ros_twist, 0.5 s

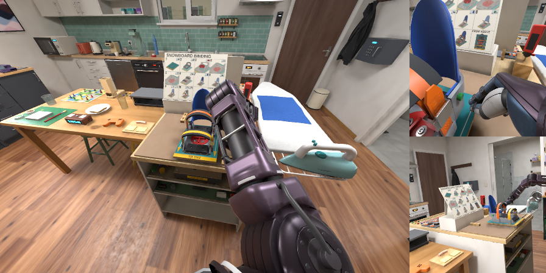R 509 -555 93, 49 38 -79, 61 -79 0, 0, tips 12 34 104, 20 40 105, 5 41 105, -8 35 51, -18 34 46. Base. Head -43 39. Camera 114 -61 522, 57 -52 -64, -68 -73 0

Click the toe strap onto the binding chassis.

twist: {linear: {x: 0.016, y: 0.006, z: 0.000}, angular: {x: 0.00, y: 0.00, z: 0.04}}
gripper: {position: 0.000}
thumb: {thumb_x: 0.000, thumb_y: 0.000, thumb_z: 0.000}
index: {index_x: 0.000, index_y: 0.000, index_z: 0.000}
middle: {middle_x: 0.000, middle_y: 0.000, middle_z: 0.000}
ring: {ring_x: 0.000, ring_y: 0.000, ring_z: 0.000}
little: {little_x: 0.000, little_y: 0.000, little_z: 0.000}
cmd_vel: {linear: {x: 0.000, y: 0.000}, angular: {z: 0.000}}
head: {pan: 0.00, tilt: 0.00}
